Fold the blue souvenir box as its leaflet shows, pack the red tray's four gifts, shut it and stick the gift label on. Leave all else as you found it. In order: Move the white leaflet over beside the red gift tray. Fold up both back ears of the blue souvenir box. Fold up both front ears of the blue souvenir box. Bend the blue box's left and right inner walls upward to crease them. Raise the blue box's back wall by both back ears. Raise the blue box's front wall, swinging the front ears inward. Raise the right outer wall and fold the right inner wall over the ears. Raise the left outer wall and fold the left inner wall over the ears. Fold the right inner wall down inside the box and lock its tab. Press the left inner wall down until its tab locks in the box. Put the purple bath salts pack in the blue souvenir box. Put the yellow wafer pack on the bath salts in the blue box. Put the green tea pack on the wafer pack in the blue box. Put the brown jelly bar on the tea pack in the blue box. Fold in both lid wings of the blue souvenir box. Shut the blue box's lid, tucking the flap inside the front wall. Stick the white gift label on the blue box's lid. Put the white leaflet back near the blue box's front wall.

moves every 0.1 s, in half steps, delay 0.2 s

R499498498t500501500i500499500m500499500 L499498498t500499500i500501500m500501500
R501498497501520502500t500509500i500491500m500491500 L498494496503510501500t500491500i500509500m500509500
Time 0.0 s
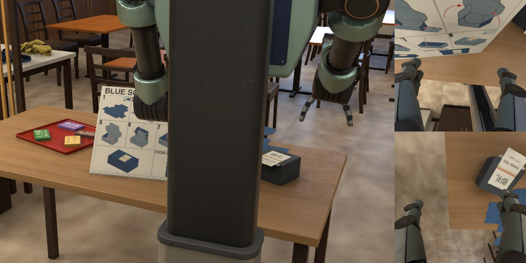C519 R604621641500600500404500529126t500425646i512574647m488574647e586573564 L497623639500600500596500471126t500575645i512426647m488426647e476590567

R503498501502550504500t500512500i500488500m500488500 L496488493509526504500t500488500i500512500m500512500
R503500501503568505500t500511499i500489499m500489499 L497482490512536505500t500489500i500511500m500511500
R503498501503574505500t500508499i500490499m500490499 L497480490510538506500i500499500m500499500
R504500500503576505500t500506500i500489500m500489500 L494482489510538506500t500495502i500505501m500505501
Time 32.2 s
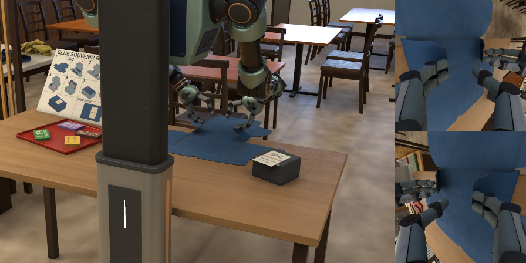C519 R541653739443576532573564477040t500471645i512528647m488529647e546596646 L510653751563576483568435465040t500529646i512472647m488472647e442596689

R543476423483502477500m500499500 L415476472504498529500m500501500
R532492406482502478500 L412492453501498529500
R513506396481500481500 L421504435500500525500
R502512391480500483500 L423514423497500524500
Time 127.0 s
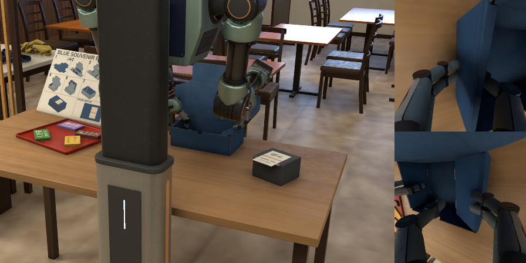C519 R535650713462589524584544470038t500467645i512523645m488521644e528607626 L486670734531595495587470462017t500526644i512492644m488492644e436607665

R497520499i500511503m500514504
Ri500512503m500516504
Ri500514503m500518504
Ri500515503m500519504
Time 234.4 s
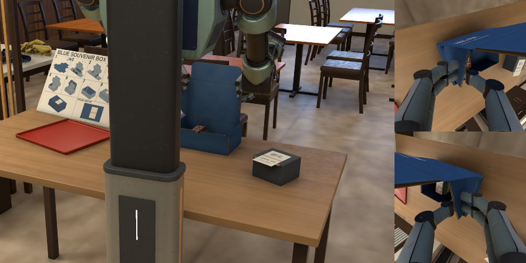C519 R544627722457589513589544487000t500491646i512508645m488508647e548592638 L489627745540589480573456448000t500507646i512491646m488491647e441583680

R475518479518516500500 L505520466514484488500
R475522470528506492500 L496526457525494487500
R476528463532500488500 L492530455531500486500
R477532465534498487500 L493534456534502487500
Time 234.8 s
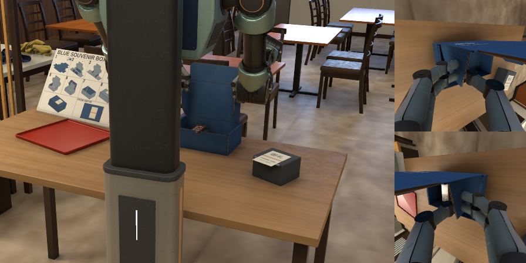C519 R540629718462587532586546476001t500491646i512509646m488508647e541598625 L489629739549587497578455457000t500507646i512490646m488491646e438593666

R479536468532498488500 L494538463532502488500
R482542469533498485500m500489495 L492542463532504488500
R485542472533496485500 L492544468534504487500t500485492m500509496
R488544472533494485500 L491546471535506489500
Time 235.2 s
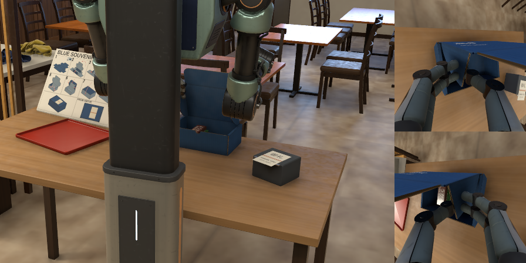C519 R537634712472581551590541485000t500491646i512510646m488508647e529603606 L486634732555582517575460448000t500507646i512490646m488491646e432601645

R491548473532490483500 L491548473534510491500
R493540479524492485500 L492540481526510493500
L497524490
R497508499502496499500 L504508498504502498500
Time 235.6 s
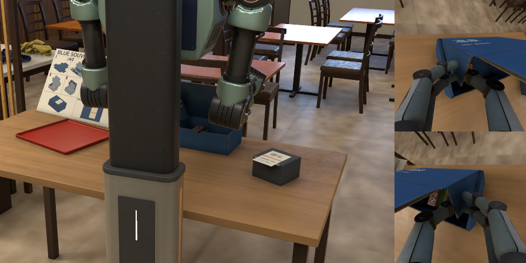C519 R535643706480569569596529498000t500491646i512509646m488508647e523602590 L483643727563570535570470435000t500507646i512490646m488491646e425603630

L504506500500502500500
hold
Lt500492497i500505499m500505498
Lt500499500i500501500m500500501
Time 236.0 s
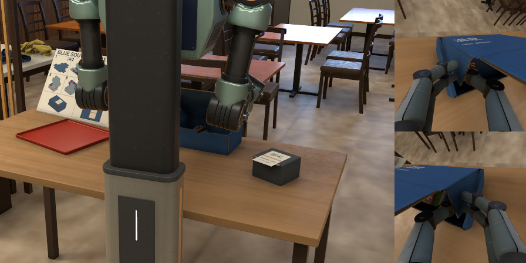C519 R535644706480568570596529499000t500491646i512509646m488508647e522601589 L483643726563568537569471434000t500507646i512490646m488491646e425603629

Lt500501500i500499500m500499500
Lt500503499i500497500m500497500
L503502501t500503499i500496500m500496499
Lt500510499i500492500m500492499
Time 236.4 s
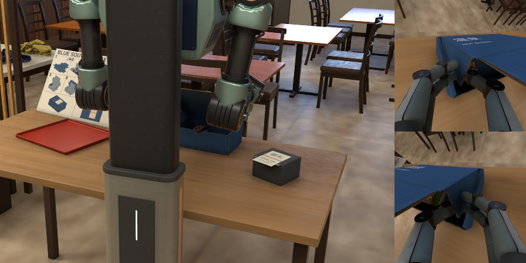C519 R535644706480568570596529499000t500491646i512509646m488508647e522602589 L483644726563569536569471434003t500509646i512489646m488490647e425603629

Lt500511500i500488500m500488500
Li500489500
Rt500516492 Li500497500m500497500
Li500503500m500501500
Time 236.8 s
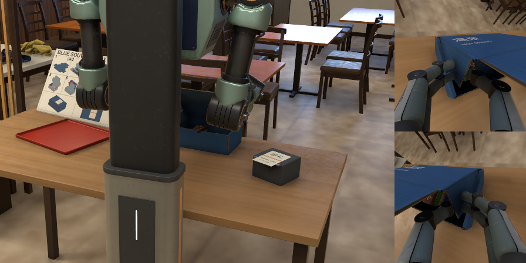C519 R535644706480568570596529499000t500491646i512509646m488508647e522602589 L483644727563569536569471434022t500519646i512479646m488480646e425603629

L498496496
L495492491
L493486486
L490480481
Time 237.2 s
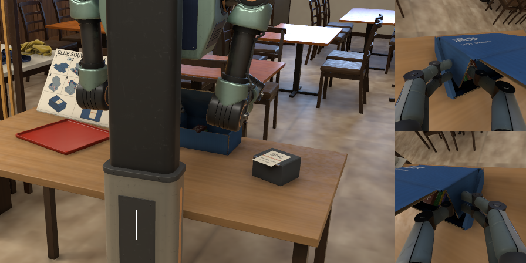C519 R535644706480569570596529499000t500491646i512509646m488508647e522601589 L483643726563569535569471434025t500521646i512479646m488479646e425603629

L485474481
L480470483
L474464489
L466460495
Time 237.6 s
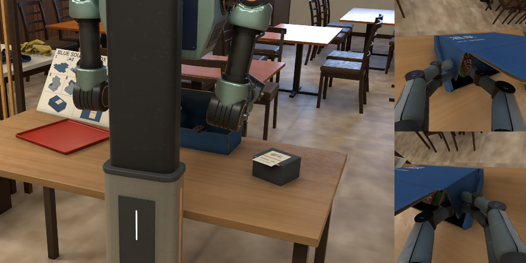C519 R535644706480569570596529499000t500491646i512509646m488508647e522602589 L481639723563569536569471434024t500521646i512480646m488479646e422603625

L464454501490496498500
L467448506475488495500
L472444510461480494500
L479442511453476493500
